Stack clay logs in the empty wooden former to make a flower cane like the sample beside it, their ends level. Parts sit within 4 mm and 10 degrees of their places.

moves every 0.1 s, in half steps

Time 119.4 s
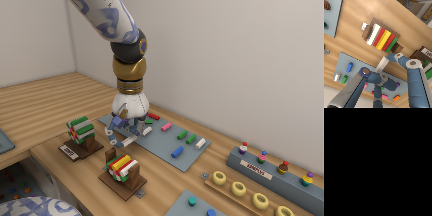C529 R478582351501600501422500563051t500529602i531517647m469517647e448471290

R461522448
R473536476
R485534494
R494522500499502503500
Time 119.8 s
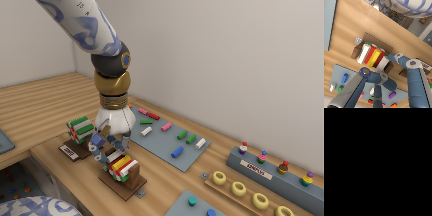C529 R472588344500600500423500564051t500529602i531517647m469517647e446471288

R496510501
R501504502500500500500
hold
R500500500
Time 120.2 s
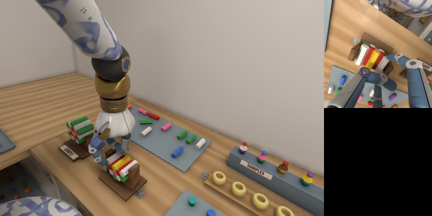C529 R472590344500600500423500564051t500529602i531517647m469517647e447471289

Ri504502500m496502500
hold
Ri504503500m496503500
Ri503502500m497502500
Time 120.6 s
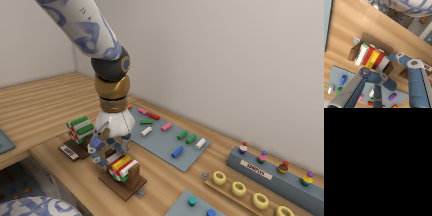C529 R472590344500600500423500564056t500529602i535519647m465519647e447471289

hold
hold
Ri500500499m500501499
hold
hold
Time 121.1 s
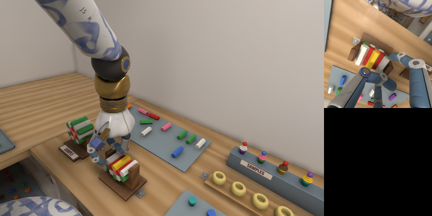C529 R472590344500600500423500564058t500529602i535520647m465521646e447471289

Ri500501500
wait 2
R503478501
R508458510
R525452536
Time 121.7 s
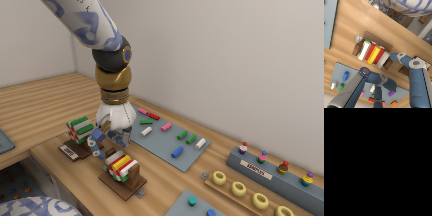C529 R473584346500600500423500564058t500529602i535521647m465521646e446471287

R544462567
R562484593
R571504607500498500500
R575518612
